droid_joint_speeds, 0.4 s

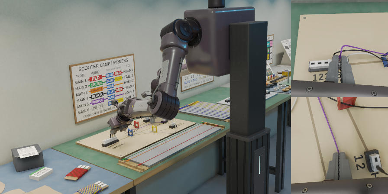R joints 47 8 -48 41 -66 -35 7, 556 -42 812, 1 26 -96, 100 -3 0, 1. L joints -23 32 -7 107 -8 -34 35, 475 287 854, 71 -3 -71, -4 -100 0, 4. Torso joints 838. Base. Camera -939 1242 1442, 75 -62 -24, -65 -76 -5

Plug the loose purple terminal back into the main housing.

[0.00, 0.00, 0.00, 0.00, 0.00, 0.00, 0.00, 1.00, 0.01, -0.01, -0.02, -0.03, 0.02, 0.02, -0.02, 1.00, 0.000, 0.000, 0.000, 0.000]
